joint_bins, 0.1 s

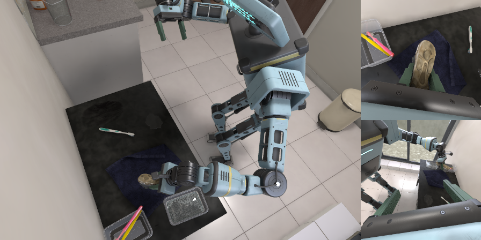R joints 108 21 -40 93 -66 91 -57, 456 -10 1168, -27 77 -58, 76 53 36, 110. L joints 38 67 -3 100 -111 64 1, 544 508 864, 58 -11 -81, -17 -99 2, 36. Torso joints 381. Camera 518 774 1796, -9 -51 -85, -100 5 7

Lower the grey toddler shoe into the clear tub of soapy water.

129 128 128 128 128 128 128 255 102 126 156 136 123 134 138 63 127
